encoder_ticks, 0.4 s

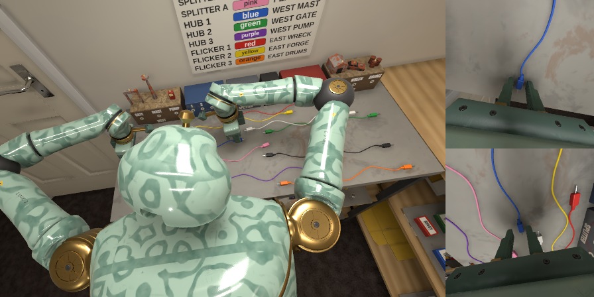R joints 126 32 -99 112 -118 115 -49, 502 -141 39, 0 -17 -98, 100 -1 0, 26. L joints 134 49 -114 118 -116 104 -58, 506 250 17, 0 17 -99, -100 1 0, 26. Torso joints 125. Base. Camera 68 -95 692, 51 2 -86, -13 -99 -9
3479,2407,917,3322,701,3358,1493,26,3573,2600,747,3387,726,3234,1391,26,125,0,0,2048

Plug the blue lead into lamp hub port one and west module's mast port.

3479,2407,917,3322,701,3358,1493,26,3569,2602,746,3388,723,3230,1392,26,125,0,0,2048
